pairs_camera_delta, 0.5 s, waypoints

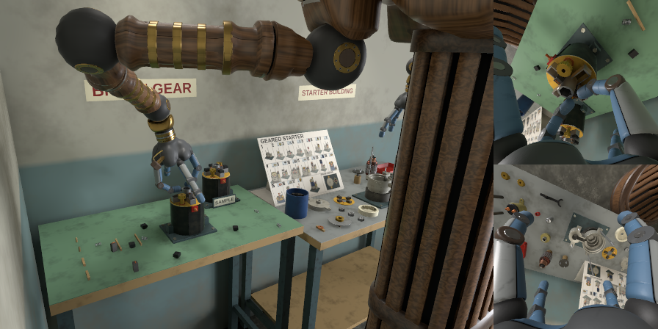R 692 -135 1500, -3 95 31, -99 2 -16, 195, tips 0 -110 179, 109 0 179, 0 109 179, -109 0 179. L -210 80 1135, 21 88 42, -82 39 -43, 15, tips 0 17 163, 146 0 158, 0 -17 163, -143 0 161. Base. Camera 1373, 3 -95 -31

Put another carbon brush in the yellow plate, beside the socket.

R: position x=+0 y=+0 z=+0 rotation rx=+0.0 ry=+0.0 rz=+0.1 thumb thumb_x=+0 thumb_y=+0 thumb_z=+0 index index_x=+0 index_y=+0 index_z=+0 middle middle_x=+0 middle_y=+0 middle_z=+0 ring ring_x=+0 ring_y=+0 ring_z=+0 | L: position x=-52 y=-17 z=-55 rotation rx=-7.0 ry=-20.0 rz=-7.6 grip=+10 thumb thumb_x=+0 thumb_y=+5 thumb_z=+0 index index_x=-1 index_y=+0 index_z=+0 middle middle_x=+0 middle_y=-5 middle_z=+0 ring ring_x=-3 ring_y=+0 ring_z=-3 | base forward=+0 left=+0 turn_left=+0.0
